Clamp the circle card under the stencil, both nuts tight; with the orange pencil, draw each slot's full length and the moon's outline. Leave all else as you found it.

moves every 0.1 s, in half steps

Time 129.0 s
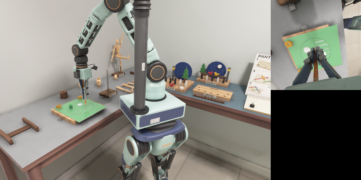C523 R425615491500600499581499441006e480485458

R511504491
R518504487
R518504487
R518504487
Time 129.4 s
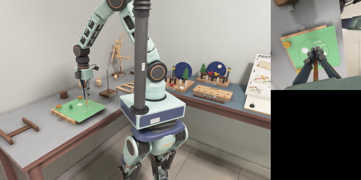C523 R428615489499600500581501441006e483483458

R518504487
R518504487
R518504487
R518504487e507498490
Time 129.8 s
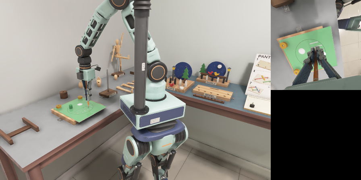C523 R431615486499600500581501441006e486482457

R518504487
R518504487
R518504487
R518504487
